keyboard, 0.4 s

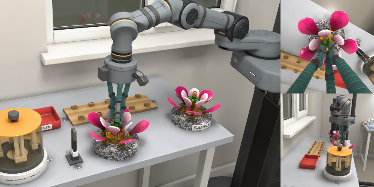R -30 622 1004, -2 100 -1, 10 -1 -100, 15. Base. Camera 746, 3 47 88, 100 -7 0

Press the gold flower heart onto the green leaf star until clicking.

> r3 z14
